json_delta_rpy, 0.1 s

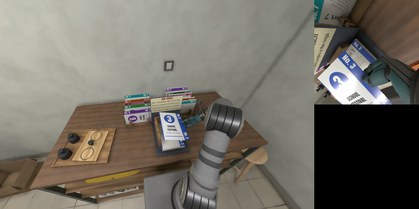R 404 -82 165, 6 99 -10, -1 -10 -100, 0, tips 12 37 103, 17 44 105, 2 44 104. Base. Camera 22 143 695, 73 -13 -67, -17 -99 0

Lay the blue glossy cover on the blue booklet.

{"arm": {"position": {"x": 0.0, "y": -0.4, "z": 0.0}}, "base": {"forward": 0.0, "left": -24.3, "turn_left": 0.0}}
